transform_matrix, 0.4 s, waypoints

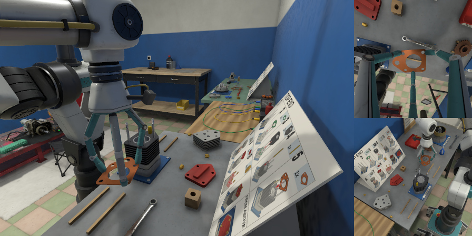R 356 -186 134, 3 -2 -100, -29 -96 1, 77, tips 0 -44 199, 39 22 199, -40 24 200. Camera 611 -451 392, -37 86 -36, 92 39 -2
matrix: 0.957 -0.289 0.025 0.356 -0.288 -0.957 -0.016 -0.186 0.029 0.008 -1.000 0.134; gripper: 0.077; thumb: 0.000 -0.044 0.199; index: 0.039 0.022 0.199; middle: -0.040 0.024 0.200

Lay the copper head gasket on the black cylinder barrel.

matrix: 0.905 -0.425 -0.002 0.341 -0.425 -0.905 -0.014 -0.133 0.004 0.014 -1.000 0.210; gripper: 0.063; thumb: 0.000 -0.034 0.198; index: 0.025 0.014 0.197; middle: -0.024 0.014 0.198
